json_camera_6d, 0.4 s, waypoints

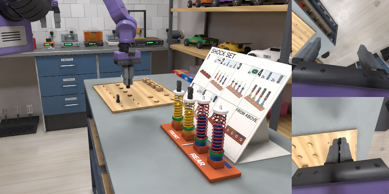R -72 -62 1044, 1 95 32, -90 14 -41, 8. L -495 -372 1353, 0 95 31, -86 -15 48, 94. Base. Camera 1220, 0 -95 -31
{"right": {"position": [-0.072, -0.062, 1.044], "rotation": [0.433, 0.281, -0.856, -0.901, 0.144, -0.409], "gripper": 0.008}, "left": {"position": [-0.495, -0.372, 1.353], "rotation": [-0.502, 0.271, -0.821, -0.865, -0.153, 0.479], "gripper": 0.094}, "base": [0.000, 0.000, 0.000]}

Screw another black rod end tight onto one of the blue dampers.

{"right": {"position": [0.015, -0.070, 0.908], "rotation": [0.557, 0.260, -0.788, -0.830, 0.180, -0.527], "gripper": 0.000}, "left": {"position": [-0.494, -0.372, 1.353], "rotation": [-0.503, 0.271, -0.821, -0.864, -0.154, 0.478], "gripper": 0.094}, "base": [0.000, 0.000, 0.000]}
